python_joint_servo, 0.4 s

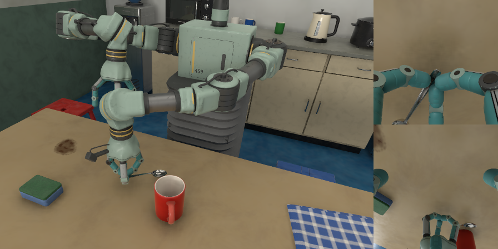R joints 106 50 -89 125 -122 113 118, 430 -223 914, 17 -1 -98, -17 98 -4, 125, tips 0 -70 146, 61 35 147, -61 35 147. L joints 85 -12 -88 45 -130 107 -67, 573 -105 772, 0 0 -100, 0 -100 0, 4, tips 0 8 132, 13 -8 133, -7 -3 132. Torso joints 224. Camera 1044 238 1301, -81 -28 -52, -35 93 5
right.servo_j([1.844, 0.878, -1.560, 2.188, -2.129, 1.980, 2.056])
right.gripper.move(0.125)
right.move_thumb(0.000, -0.070, 0.146)
right.move_index(0.061, 0.035, 0.147)
right.move_middle(-0.061, 0.035, 0.147)
left.servo_j([1.483, -0.204, -1.529, 0.787, -2.273, 1.874, -1.176])
left.gripper.move(0.004)
left.move_thumb(0.000, 0.008, 0.132)
left.move_index(0.013, -0.008, 0.133)
left.move_middle(-0.007, -0.003, 0.132)
torso.move(0.224)

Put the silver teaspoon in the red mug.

right.servo_j([1.843, 0.878, -1.560, 2.187, -2.129, 1.979, 2.056])
right.move_index(0.061, 0.036, 0.147)
right.move_middle(-0.061, 0.036, 0.147)
left.servo_j([1.534, -0.200, -1.530, 0.795, -2.250, 1.915, -1.192])
left.gripper.move(0.000)
left.move_thumb(0.000, 0.006, 0.131)
left.move_index(0.008, -0.005, 0.130)
left.move_middle(-0.002, -0.001, 0.129)
